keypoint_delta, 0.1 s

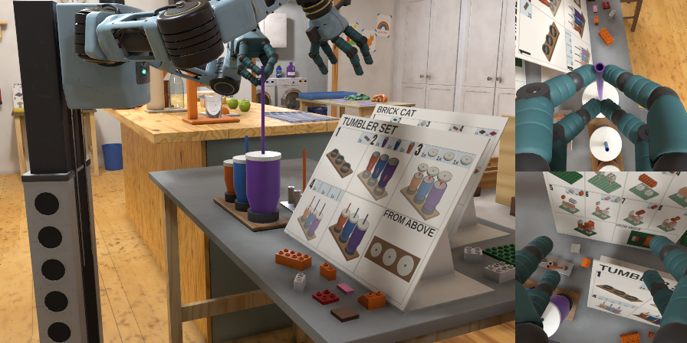R 192 9 1157, 47 80 38, 62 0 -78, 84, tips 19 -50 131, 19 51 131, -19 50 131, -19 -50 131. L 5 33 1214, 19 72 -67, -96 0 -28, 3, tips 19 8 131, 19 -11 131, -19 -6 131, -19 6 130. Base. Camera 386, 0 21 98, 100 1 0

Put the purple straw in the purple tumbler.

R500500500497500503503500496t500500500i500500500m500501500r500499500 L500524499505499501496499499t500492496i500513494m500512494r500489494 B500500500
